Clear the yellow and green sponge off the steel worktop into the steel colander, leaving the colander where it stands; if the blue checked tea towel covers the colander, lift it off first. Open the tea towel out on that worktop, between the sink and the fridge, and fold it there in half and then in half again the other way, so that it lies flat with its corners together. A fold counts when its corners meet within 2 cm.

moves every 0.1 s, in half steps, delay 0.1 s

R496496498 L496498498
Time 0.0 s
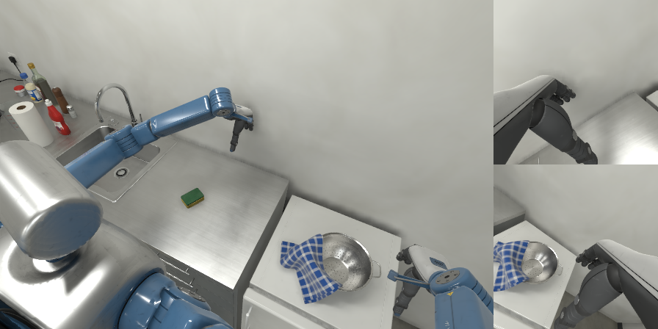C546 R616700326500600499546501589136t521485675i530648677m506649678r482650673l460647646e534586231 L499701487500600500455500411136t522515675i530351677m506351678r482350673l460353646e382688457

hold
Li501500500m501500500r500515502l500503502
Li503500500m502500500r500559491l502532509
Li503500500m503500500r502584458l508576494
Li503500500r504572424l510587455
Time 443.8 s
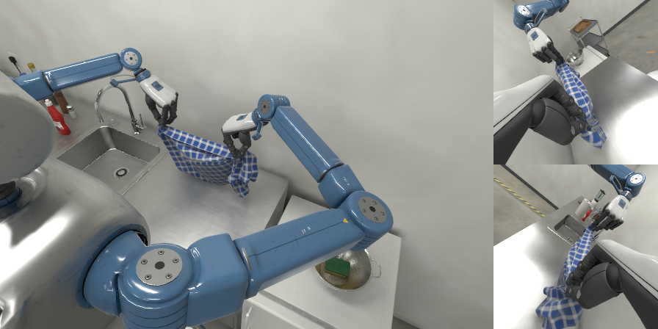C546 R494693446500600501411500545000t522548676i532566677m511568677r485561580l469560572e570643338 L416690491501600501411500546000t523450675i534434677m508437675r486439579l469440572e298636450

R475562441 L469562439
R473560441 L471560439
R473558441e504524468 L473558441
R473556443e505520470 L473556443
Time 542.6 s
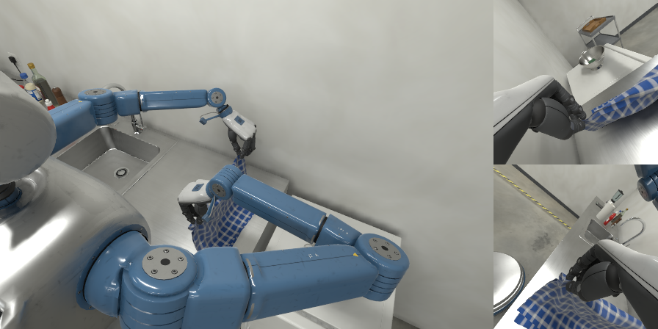C546 R459722391504600498411504545000t526557677i536577679m508566676r485560579l469560572e573654319 L500719479509600496411510545000t522449678i536431678m512429679r486439579l469441572e368649459

R441546527500500496500 L437548529494500490500
R441548525500500494500 L435548529496500492500e465540490
R441548527500500494500e453538568 L437548529496500492500e469536489
R441548529500500496500e451536562 L435548531494500490500e473538485
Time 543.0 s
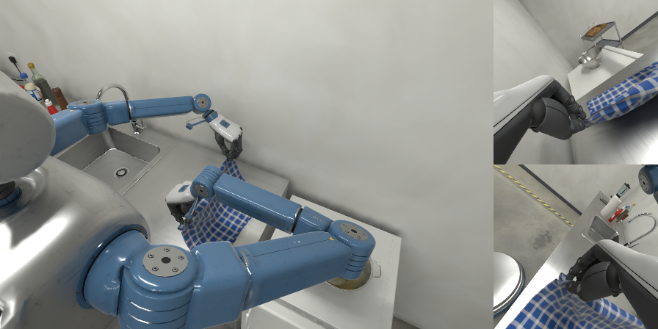C546 R447733397507600496411509545000t526557677i536577679m508566676r485560579l469560572e564664334 L487730486516598492412518545000t522449678i536431678m512429679r486439579l469441572e356659457

R441548529500500496500e449536558 L435548529494500490500e477540483
R443548527500500494500 L437550529496500490500e483538483
R443548525500500494500 L439550529496500490500e489536482
R443546527500500496500 L437548529494500490500
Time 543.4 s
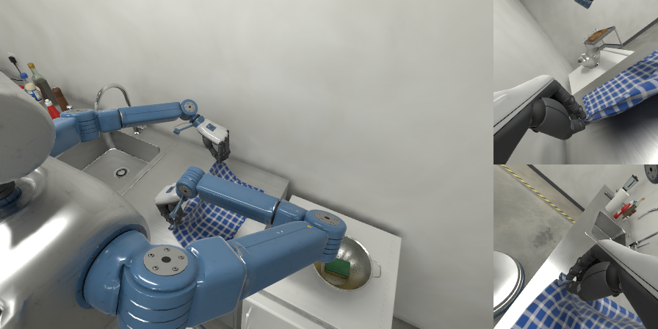C546 R434743404512599494411513545000t526557677i536577679m508566676r485560580l469560572e553671348 L474741492524596488414527544000t522449678i536431678m512429679r486439579l469441572e348666454

R445546527500500496500 L439546527494500492500
R451542524500500496500 L447542525496500492500
R457536520 L455536520498500494500
R463530516 L461530516498500494500
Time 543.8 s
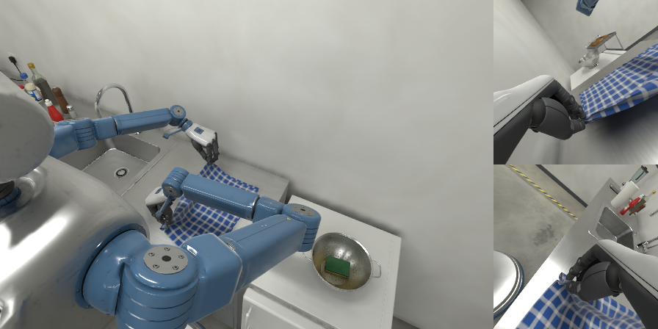C546 R421755410516598492412518544000t526557677i536577679m508566676r485560580l469560572e537680359 L460752500532593484417536542000t522449678i536431678m512429679r486439579l469441572e345675450

R467528514 L463526516496500494500
R469526516 L463526516496500496500
R469526516 L465528514498500496500e532506498
R471522513 L467524514498500496500
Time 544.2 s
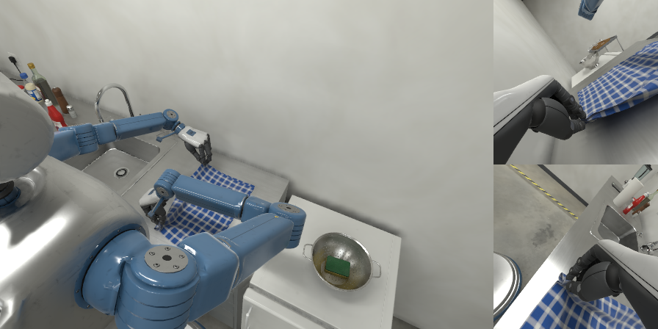C546 R415760414516598492412518544000t526557677i536577679m508566676r485560580l469560572e531683362 L453758503536591482418540541000t522449678i536431678m512429679r486439579l469441572e346678448

R474518509 L473518513498500496500
R486510505 L484508505
hold
hold
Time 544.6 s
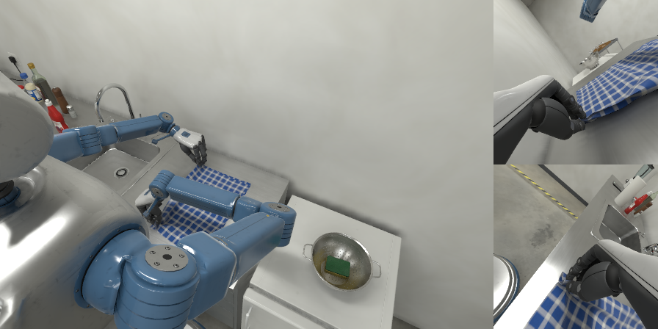C546 R409765417516598492412518544000t526557677i536577679m508566676r485560580l469560572e526686364 L447762506539590480420544541000t522449678i536431678m512429679r486439579l469441572e349679448

hold
hold
hold
L502496496
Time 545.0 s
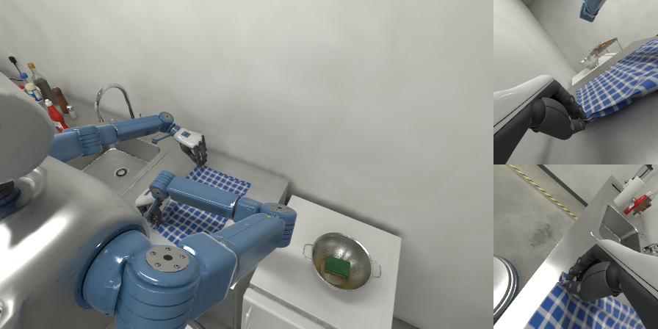C546 R409765416515599493412517544000t526557677i536577679m508566676r485560580l469560572e526686364 L447762506539590480420543541000t522449678i536431678m512429679r486439579l469441572e349679448

R502498496 L504496496
hold
hold
hold
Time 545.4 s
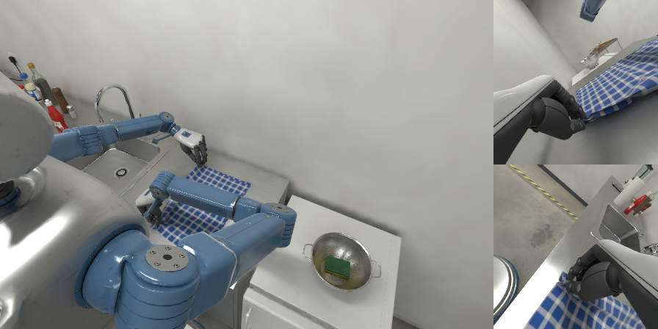C546 R409765416515599493412517544000t526557677i536577679m508566676r485560580l469560572e526686364 L447762506539590480420543541000t522449678i536431678m512429679r486439579l469441572e349679448

hold
R500502496502500504500
R500506494504500510500
R502510492509500516500
R502512492511502518500
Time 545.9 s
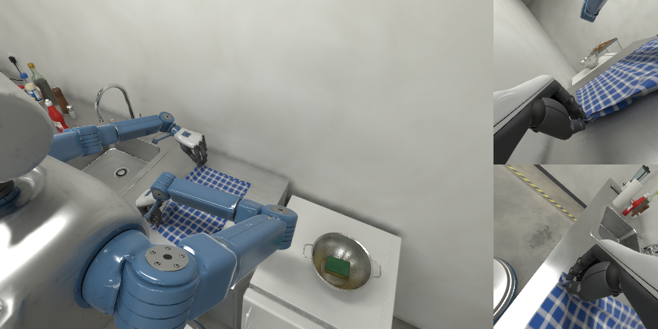C546 R409766416511599495411512544000t526557677i536577679m508566676r485560580l469560572e529688359 L447762506539590480420543541000t522449678i536431678m512429679r486439579l469441572e349679448

R502510492509500516500m499488493
R502508492507500512500t499534485i493481492
R498506496t498521491i495490495m500499497r500499502l501499502
R496504498t496495498i498509499m500517501r500498505l501497507
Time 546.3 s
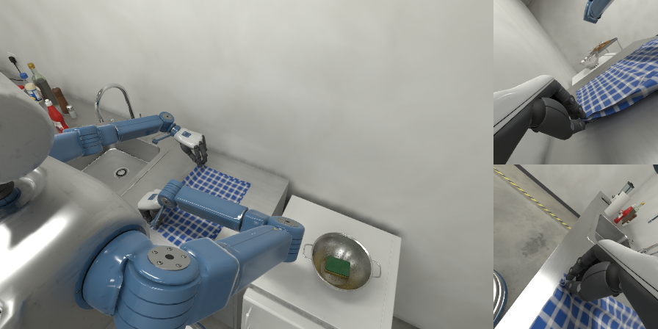C546 R408767415501600500411501545000t527557677i536577679m509567677r485560580l469560572e532691354 L447762506539590480420543541000t522449678i536431678m512429679r486439579l469441572e349678448

R494500502500500502500t494476500i500520499m500531503r500497511l502495509
R494500502t494472501i499518500m500528502r500498507l501497509
R496498500i499517500m500522501
R496498498t500493500i499506500m500508500r500500503
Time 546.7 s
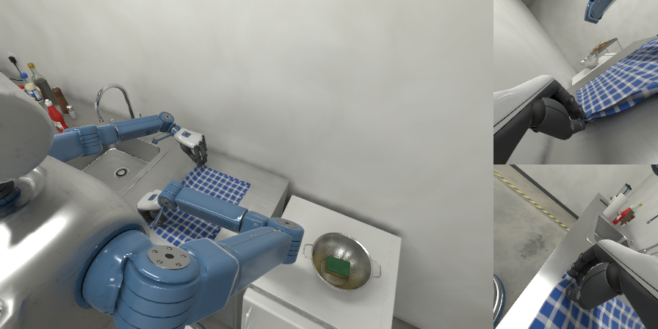C546 R407768416500600500411500545033t522539677i534594678m509593678r486557589l470555581e531692354 L447762506539590480420543541000t522449678i536431678m512429679r486439579l469441572e350679448

R496498500m500503500l500500502
R494498500r500500503
R494496500r500500503
R494496500r500500502
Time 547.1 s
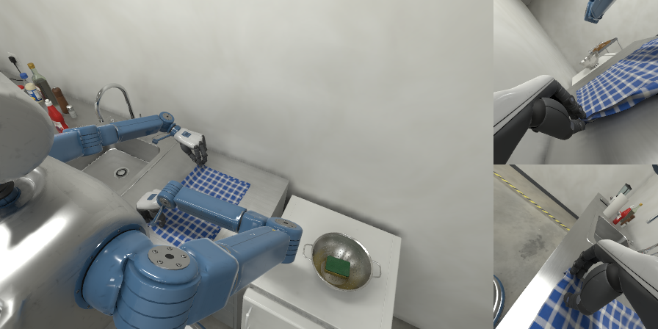C546 R406768416500600500411500545047t521532677i533600678m509601678r486557592l469555584e530692354 L447762506539590480420543541000t522449678i536431678m512429679r486439579l469441572e349679448

R494498500
hold
R496498498
R494498500
